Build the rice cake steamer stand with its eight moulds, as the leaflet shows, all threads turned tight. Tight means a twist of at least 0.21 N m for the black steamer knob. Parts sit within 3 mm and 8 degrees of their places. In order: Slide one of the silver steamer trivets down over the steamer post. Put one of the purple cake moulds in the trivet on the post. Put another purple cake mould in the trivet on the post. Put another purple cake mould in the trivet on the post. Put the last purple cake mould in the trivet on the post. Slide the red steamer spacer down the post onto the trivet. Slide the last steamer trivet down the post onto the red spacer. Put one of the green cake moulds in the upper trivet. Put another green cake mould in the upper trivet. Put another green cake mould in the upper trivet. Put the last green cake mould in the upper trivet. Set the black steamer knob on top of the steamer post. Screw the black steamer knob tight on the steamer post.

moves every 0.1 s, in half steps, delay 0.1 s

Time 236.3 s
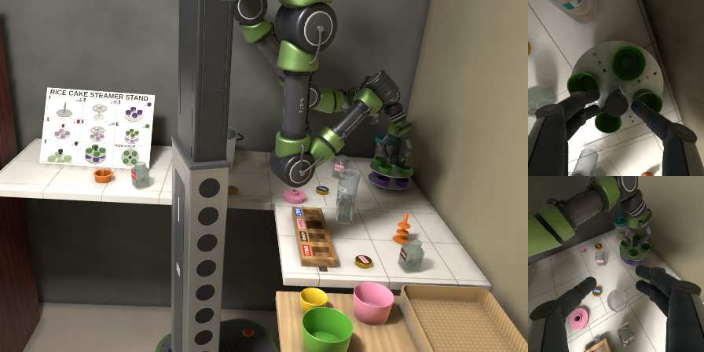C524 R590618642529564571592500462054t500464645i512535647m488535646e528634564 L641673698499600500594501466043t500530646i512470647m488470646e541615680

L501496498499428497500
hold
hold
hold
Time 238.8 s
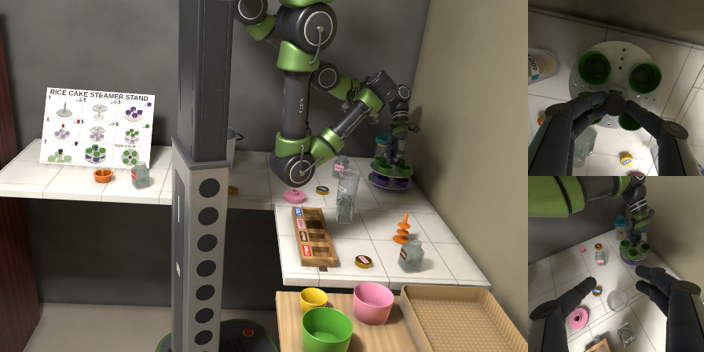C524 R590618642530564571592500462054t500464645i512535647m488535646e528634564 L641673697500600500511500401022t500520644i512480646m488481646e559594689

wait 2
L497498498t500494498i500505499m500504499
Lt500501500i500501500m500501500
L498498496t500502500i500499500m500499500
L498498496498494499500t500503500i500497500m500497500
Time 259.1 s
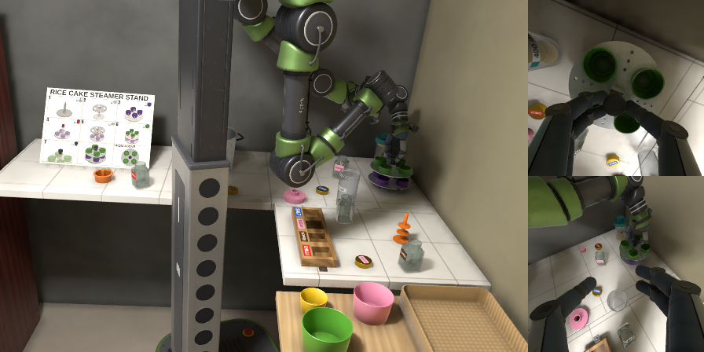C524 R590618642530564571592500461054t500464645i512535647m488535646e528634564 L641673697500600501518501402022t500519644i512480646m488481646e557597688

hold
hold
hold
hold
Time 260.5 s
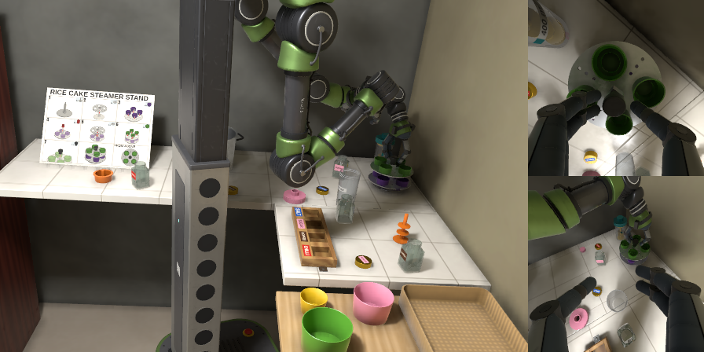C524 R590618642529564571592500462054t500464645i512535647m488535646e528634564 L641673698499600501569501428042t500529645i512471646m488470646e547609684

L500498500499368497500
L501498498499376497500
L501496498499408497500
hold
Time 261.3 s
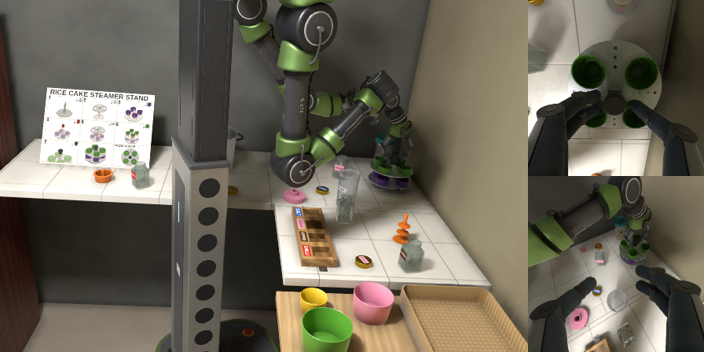C524 R590618642529564571592500462054t500464645i512535647m488535646e528634564 L641673698500600500600500496043t500531645i512471646m488470646e539616678

Lt500493500i500508500m500508500
L497498501t500489500i500511500m500511500
Lt500492500i500507500m500507500
Lt500497500m500502500
Lt500494498i500506498m500504499
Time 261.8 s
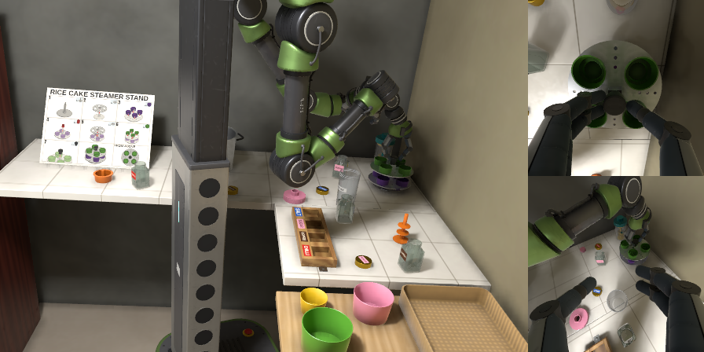C524 R590618642529564571592500462054t500464645i512535647m488535646e528634564 L641673698500600500600500496026t500522645i512479647m488479646e539616678

L499498502t500493497m500505498
L499498502500510500500t500497499i500504499m500502499
L497498501500526500500t500496499i500505499m500503499
L497498501500554500500t500494499i500507498m500505499
L496498499500582500500t500493498i500508498m500506499
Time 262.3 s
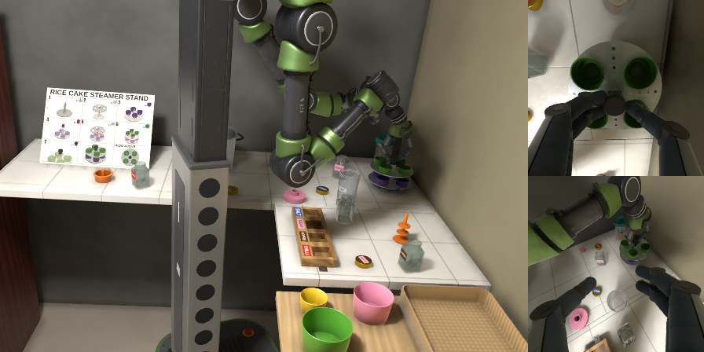C524 R590618642529564571592500461054t500464645i512535647m488535646e528634564 L641673698499600500599501485024t500521644i512480646m488480646e540616679

L496498499500600500500
L497498498501610498500t500491498i500508498m500506499
L497498498498614499500t500489496i500508497m500506498
L497498498498608499500t500488496i500509497m500507498
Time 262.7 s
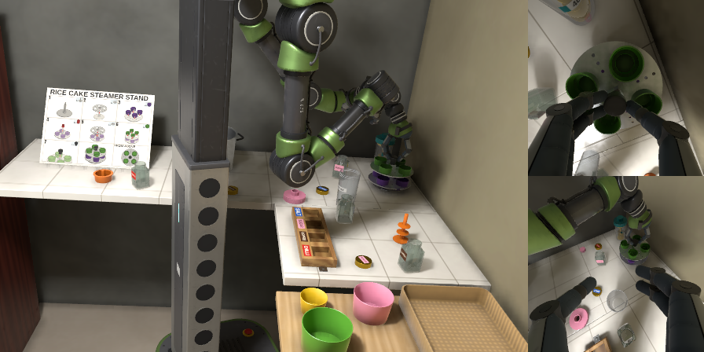C524 R590618642530564571592500461054t500464645i512535647m488535646e528634564 L641673698499600501576501435023t500520644i512480646m488481646e545611683

L497498498498580499500
L498498499498546499500
Li500510497
Lt500491497i500509498
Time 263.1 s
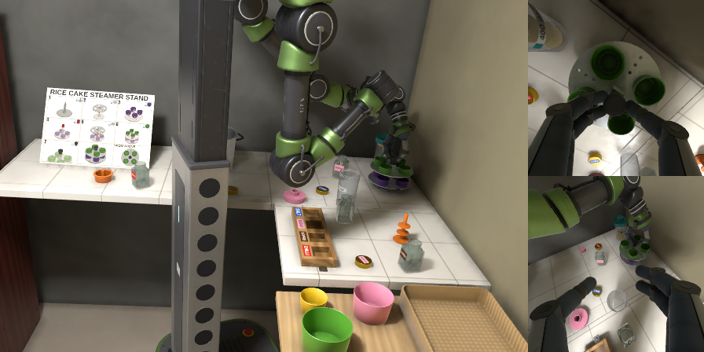C524 R590618642529564571592500462054t500464645i512535647m488535646e528634564 L641673698500600500549500413022t500520644i512480646m488481646e550606686

Lt500489496i500510497m500508497
hold
Lt500491497i500508497m500506498
Lt500493498i500507498m500505499
Lt500491497i500508497m500506498
Lt500490497i500509497m500507498
Lt500489496i500510497m500508497
hold
L498500499t500482493i500515495m500514495
L498504499t500476489i500520492m500518493
L498508499i500521492m500519493
Lt500476488i500522491m500520492
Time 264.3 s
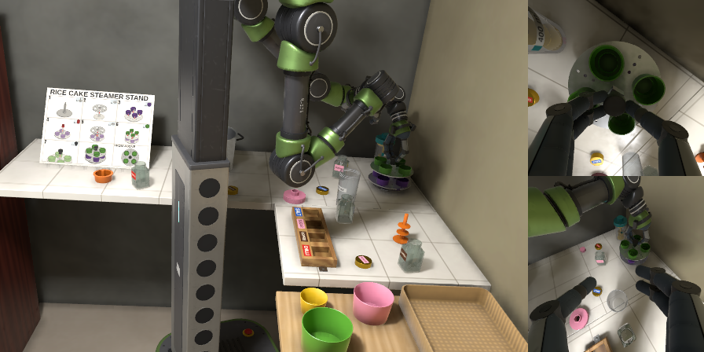C524 R590618642530564571592500462054t500464645i512535647m488535646e528634564 L641673697500600500548500412021t500519644i512481646m488481645e551605686

L496510499500508500500t500476489
L496510499500518500500
L496512499500532500500
L496512499499544502500
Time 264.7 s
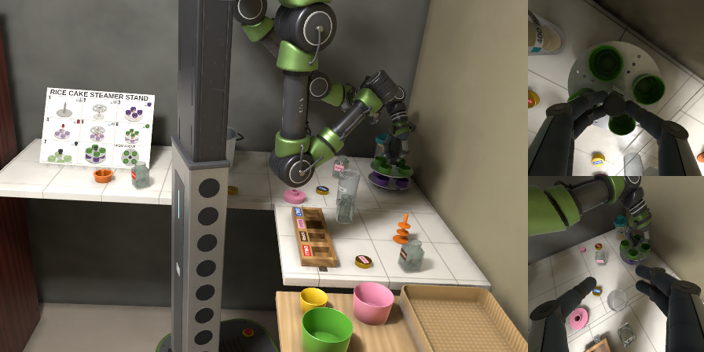C524 R590618642530564571592500462054t500464645i512535647m488535646e528634564 L641673697500600501544501410021t500519644i512481646m488481645e552603687

L496512499499552502500
L496512499499556502500
L496512499499548502500
L496512499500532500500
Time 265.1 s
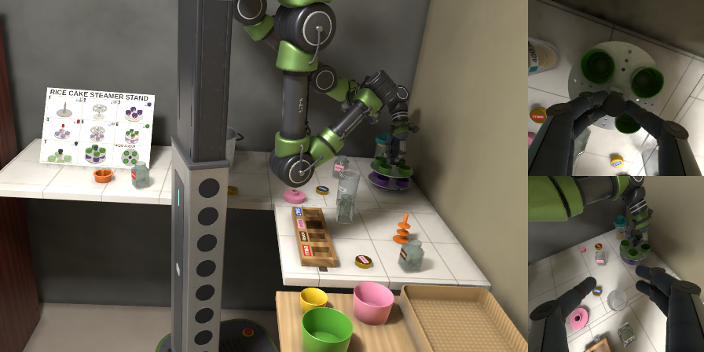C524 R590618642530564571592500461054t500464645i512535647m488535646e529634564 L641674697500600501518501402021t500519644i512481646m488481645e559594689

hold
L496510499
hold
hold
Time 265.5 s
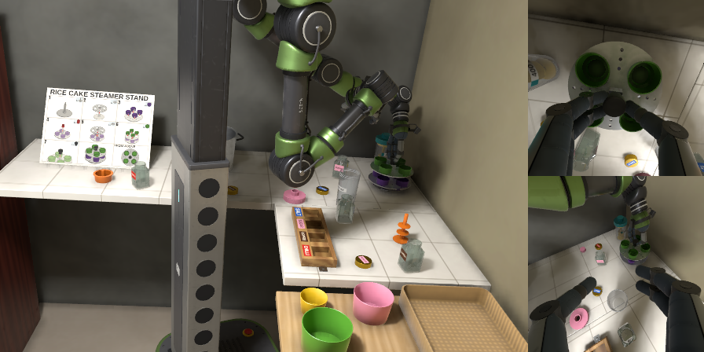C524 R590618642530564571592500462054t500464645i512535647m488535646e529634564 L641674697501600501509501400021t500519644i512481646m488481645e561592689

hold
hold
L497500501t500487495i500511497m500510497
L496500499497500501500t500501500i500501500m500501500
L494498498t500501500i500499500m500499500
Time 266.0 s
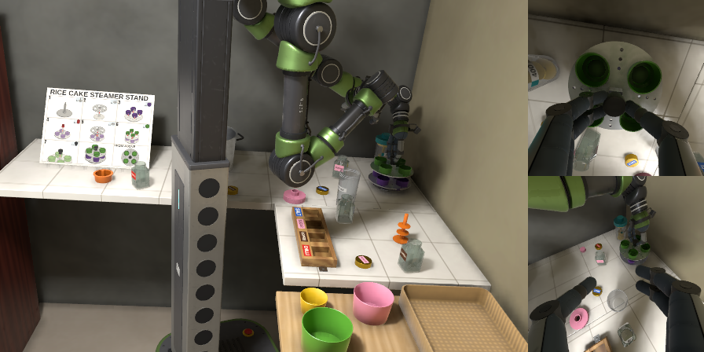C524 R590618642530564571592500461054t500464645i512535647m488535646e529634564 L641673698500600501508501400022t500520644i512480646m488481645e560593689

L494494498496494502500t500502500i500497500m500497500
L495494497499460502500t500503500i500496500m500496500
L497496498499422502500t500507500i500492500m500493500
L494498498500390500500t500508501i500493500m500492501
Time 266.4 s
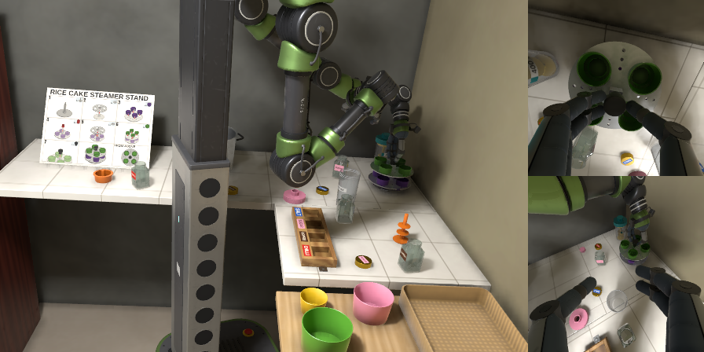C524 R590618642529564571592500461054t500464645i512535647m488535646e528634564 L641673698499600500524500403031t500524644i512476646m488477646e556599688

L496496499498374499500m500494501
L497496498499370497500
L498496499499368497500
L498498499501368498500
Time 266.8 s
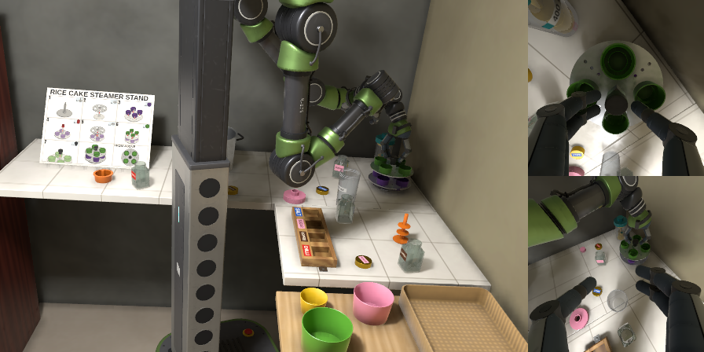C524 R590618642529564571592500462054t500464645i512535647m488535646e528634564 L641673698499600500581500441042t500530645i512471646m488471646e544612683

L501498498499374497500
L502498497499408497500
L501496498499446497500
hold
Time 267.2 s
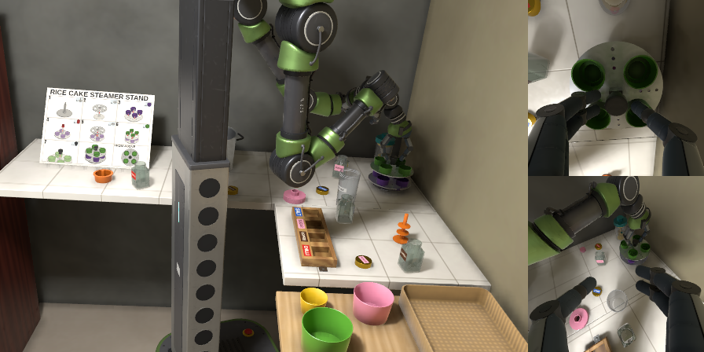C524 R590618642529564571592500462054t500464645i512535647m488535646e528634564 L641673698500600499600500493042t500530645i512471646m488471646e539617679

hold
hold
L497500498
hold
hold
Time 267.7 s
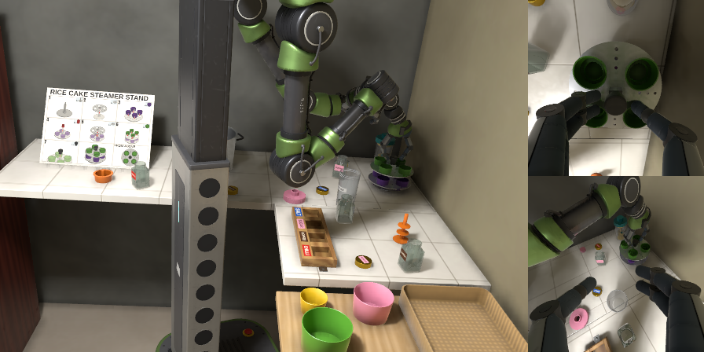C524 R590618642529564571592500462054t500464645i512535647m488535646e528634564 L641673698500600499600500496042t500530645i512471646m488471646e539617678

hold
Lt500497500i500503500m500504500
Lt500489500i500511500m500512500
hold
L500498500t500489500i500511500m500512500
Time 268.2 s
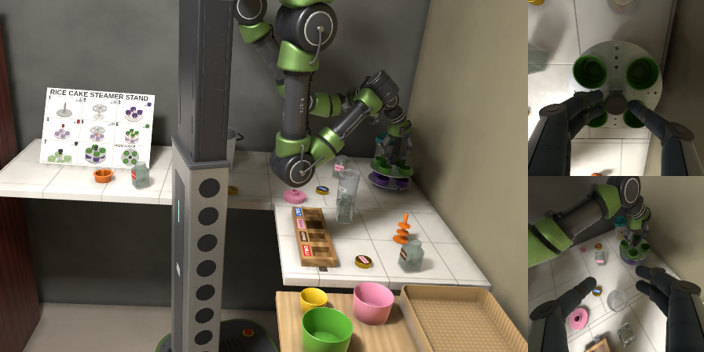C524 R590618642529564571592500462054t500464645i512535647m488535646e528634564 L641673698500600499600500496027t500523645i512478646m488479647e539617678

Lt500499500i500500499m500501500
L499502502500502500500t500490495i500506497m500507496
L499508502500504500500t500480490i500515494m500515493
L499510502500512500500t500475488i500519493m500519492
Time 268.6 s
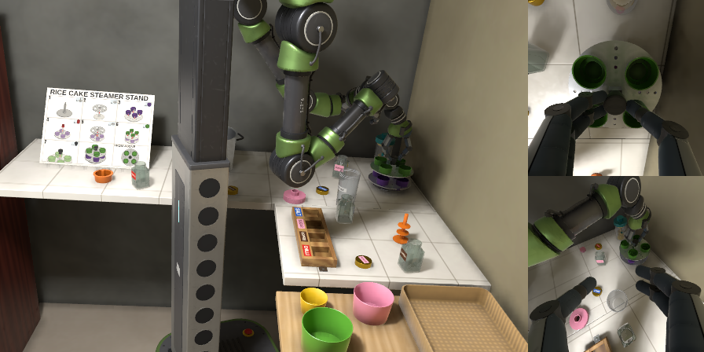C524 R590618642530564571592500461054t500464645i512535647m488535646e528634564 L641673698500600499600500495022t500520644i512480645m488482646e539617678

L497510501500526500500t500477489
L497512501500548500500t500476489i500521492m500520492
R499500502 L497514501500570500500
L496514499500586500500t500477490
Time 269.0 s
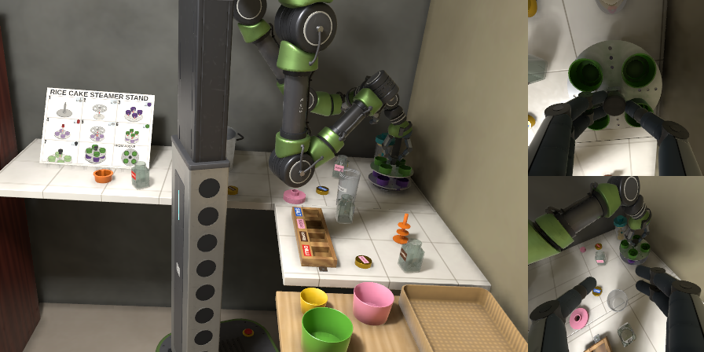C524 R590618641530564571592500462054t500464645i512535647m488535646e528634564 L641673698500600500597500475021t500519643i512480645m488482645e541615680

L496514499500594500500
L496514499498596499500
L496514499498592499500
L497514501498568499500
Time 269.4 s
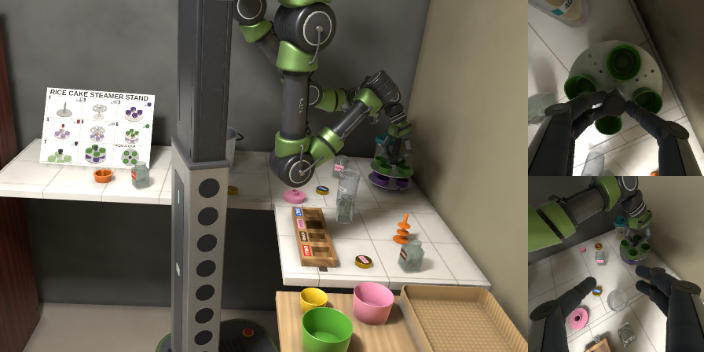C524 R590618642530564571592500462054t500464645i512535647m488535646e529634564 L641674697500600500573500432021t500519643i512480645m488482645e546610684

L497514501497540501500
L497512501t500476489i500520493
hold
hold
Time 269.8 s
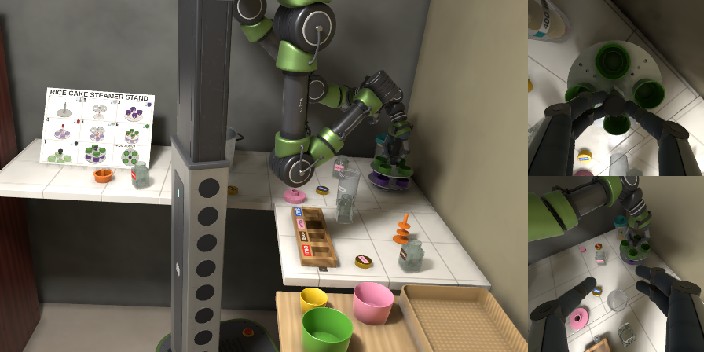C524 R590618642530564571592500462054t500464645i512535647m488535646e529634564 L641674697500600499560499420021t500519643i512480645m488482645e549607686

L497512501500502500500
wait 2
L498502499500500500500t500482492i500515495m500515495
Lt500494498i500505499m500505499
L497500498t500501500i500499500m500499500
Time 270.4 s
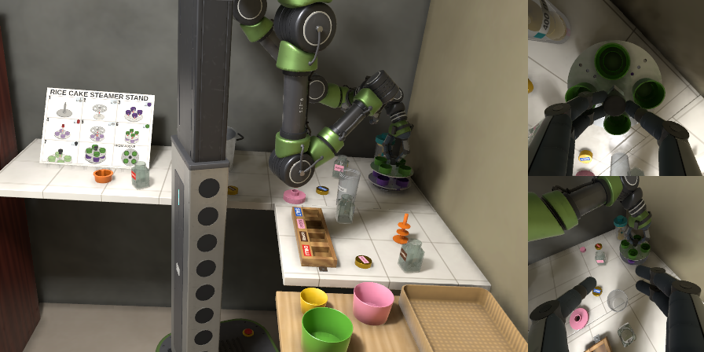C524 R590618642530564571592500461054t500464645i512535647m488535646e529634564 L641673697500600500560500420022t500519643i512480645m488482645e549607686

L497496498500496500500t500502500i500498500m500498500
L496496499500468500500t500503500i500497500m500497500
L496496499500436500500t500504500i500496500m500496500
L497496501501410498500t500508501i500493501m500492501
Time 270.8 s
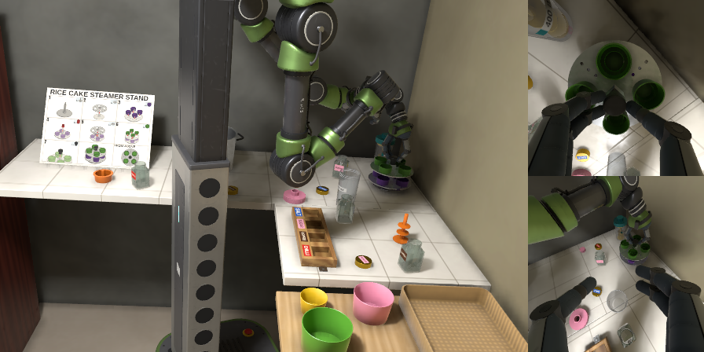C524 R590618642529564571592500461054t500464645i512535647m488535646e529634564 L641673698499600500570500429028t500523644i512477645m488478646e546610684

L498496499501398498500t500508502
L498496499501394498500t500505502
L501498498501398498500m500497500
L500498500499424497500t500501500
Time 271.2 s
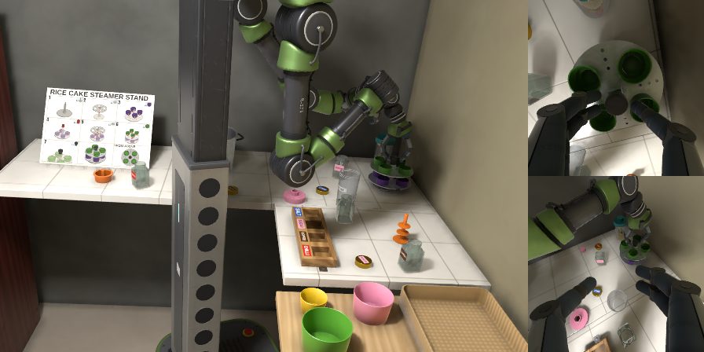C524 R590618642530564571592500462054t500464645i512535647m488535646e528634564 L641673698499600500597501477041t500530646i512471646m488472647e540616680

L501498498
hold
hold
hold
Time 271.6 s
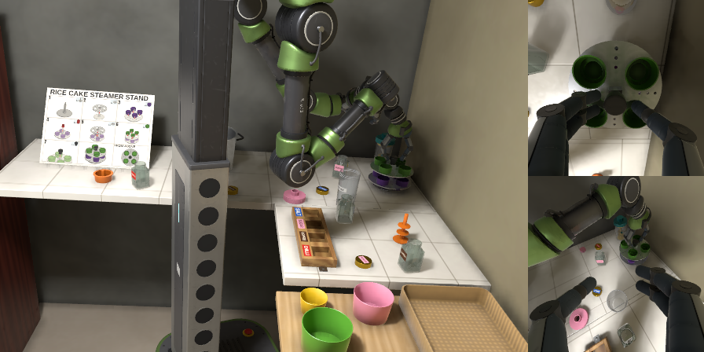C524 R590618642529564571592500462054t500464645i512535647m488535646e528634564 L641673698500600499600500496043t500531645i512471646m488471646e539617678

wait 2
Lt500492500i500508500m500508500
Lt500488500i500511500m500512500
Lt500488500i500512500m500512500
Lt500495500i500504500m500504500
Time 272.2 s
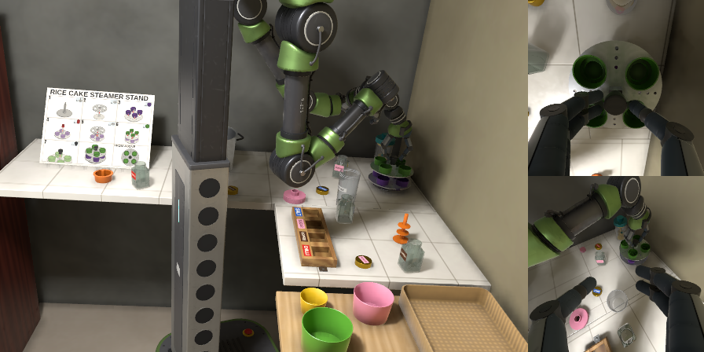C524 R590618642529564571592500462054t500464645i512535647m488535646e528634564 L641673698500600500600500496027t500523645i512478646m488478647e539617678

Lt500493497i500505498m500504498
L497504501t500483492i500513495m500511495
L497508501t500474486i500521491m500519492
L497512501
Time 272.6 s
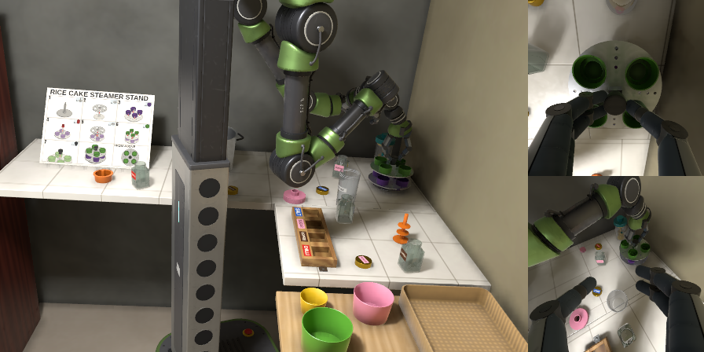C524 R590618642529564571592500461054t500464645i512535647m488535646e528634564 L641673698500600500600500496022t500520644i512480646m488482645e539617678

L496516499t500475488i500522492m500519493
L496516499
hold
hold
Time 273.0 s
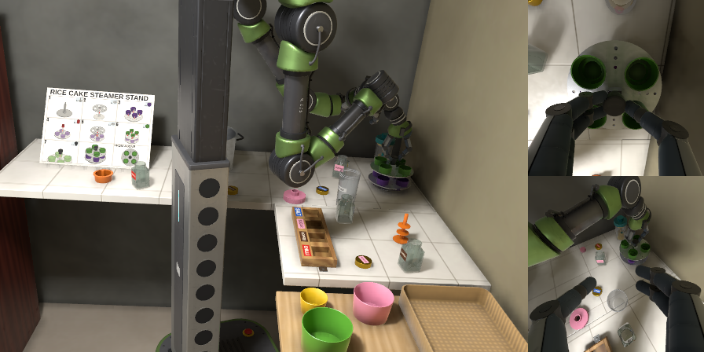C524 R590618642530564571592500462054t500464645i512535647m488535646e528634564 L641674698501600500600499496021t500519644i512481646m488482645e540616678

L496516499501508503500
L496516499501518503500
L496516499499540502500
L496516499500566500500
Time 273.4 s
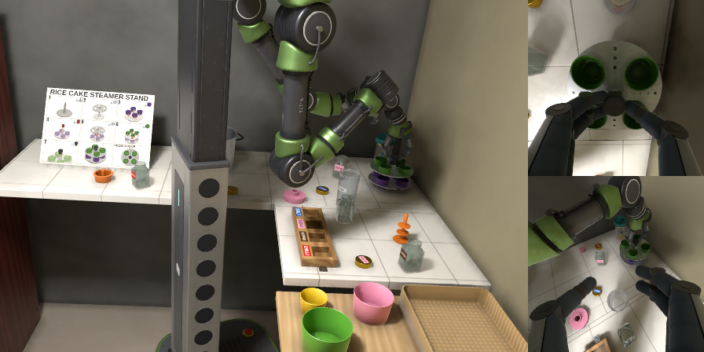C524 R590618642530564571592500462054t500464645i512535647m488535646e529634564 L641674698500600500600500490021t500519644i512480646m488482645e540616679

L494516498500586500500
L494514498500600500500
L496514499498588499500
L496514499497560501500
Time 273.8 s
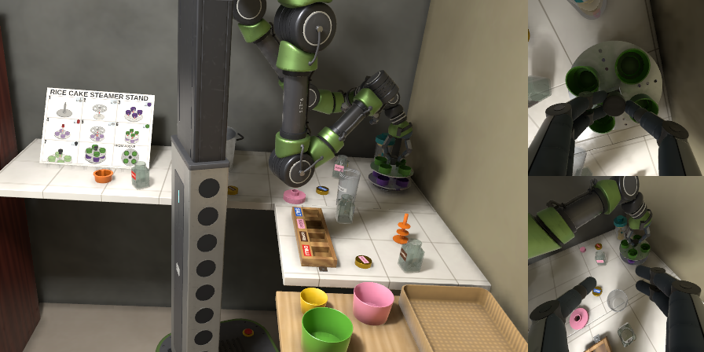C524 R590618642530564571592500461054t500464645i512535647m488535646e529634564 L641674698500600501586501449021t500519643i512480646m488482645e544612683

hold
hold
hold
hold
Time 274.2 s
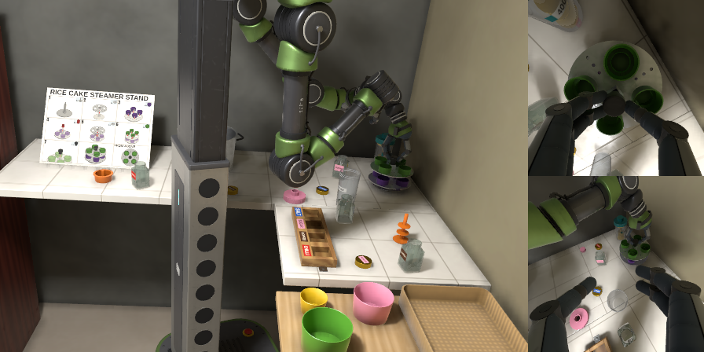C524 R590618642530564571592500462054t500464645i512535647m488535646e529634564 L641674697500600500575500434021t500519643i512480646m488482645e546610684

hold
L496512499
hold
Lt500476490i500523491
L496514499
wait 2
L496514499500506500500
L496514499500530500500
L494514498500552500500
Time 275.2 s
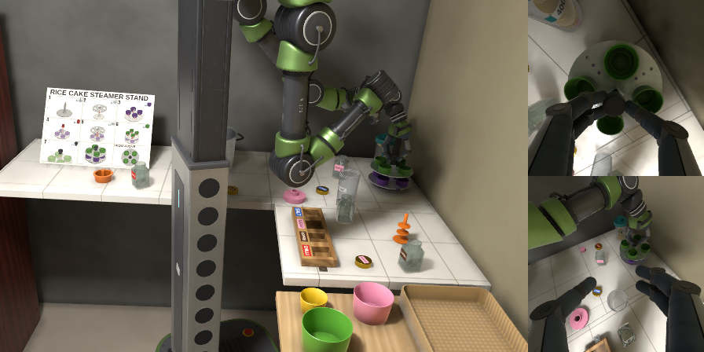C524 R590618642530564571592500462054t500464645i512535647m488535646e529634564 L641674697500600500574500433021t500519644i512480646m488482645e546610684

L494512498498550499500
hold
L496514499497516501500
hold
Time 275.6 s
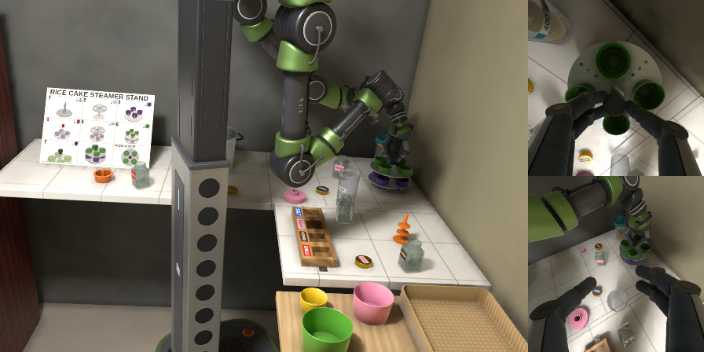C524 R590618642530564571592500462054t500464645i512535647m488535646e529634564 L641674697500600500558500419021t500519644i512480646m488482645e549607686

L496512499
hold
hold
L498502499500502500500t500482493i500518494m500514496
L496504499t500494498i500506498m500505499
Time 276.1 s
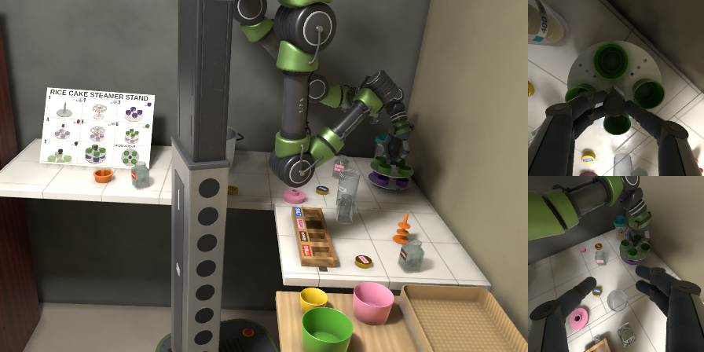C524 R590618642530564571592500462054t500464645i512535647m488535646e529634564 L641674697500600500557500418021t500519644i512480646m488482645e550607686

L496502499t500501500i500499500m500499500
L496500499t500502500i500498500m500498500
Lt500503500i500497500m500497500
L497496498t500503500i500496500m500496500
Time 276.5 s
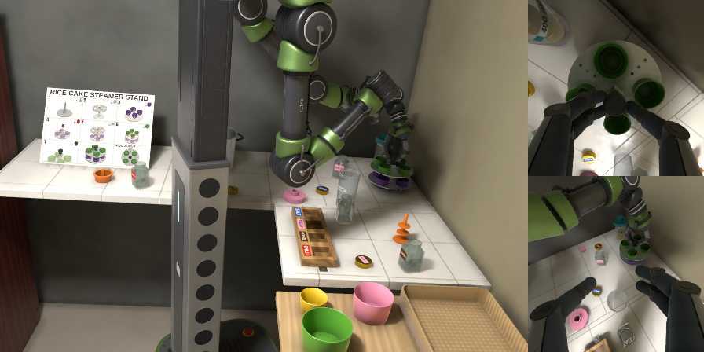C524 R590618642529564571592500461054t500464645i512535647m488535646e529634564 L641674697500600500557500418025t500521644i512478646m488480645e549607686

L497482498t500514501i500487501m500485501
L494466498502502497500t500522501i500480500m500477501
L489448498508502488500i500482500
L483434496516502477500m500488500
